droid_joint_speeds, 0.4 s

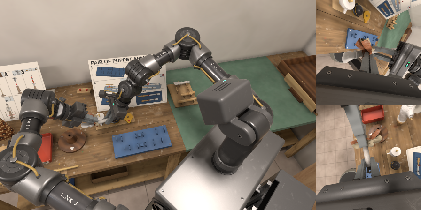R joints 101 16 -101 105 -49 -7 -63, 543 31 228, 25 49 -84, 88 -47 -2, 14. L joints 96 21 -98 69 -68 49 120, 568 79 251, -34 -61 -72, -33 -64 70, 2. Torso joints 738. Base. Camera 49 292 1047, 38 -47 -80, -73 -68 5

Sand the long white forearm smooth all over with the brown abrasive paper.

[0.00, 0.00, 0.00, 0.00, 0.00, 0.00, 0.00, 1.00, -0.02, 0.03, 0.04, 0.05, 0.01, -0.02, 0.02, 1.00, 0.000, 0.000, 0.000, 0.000]
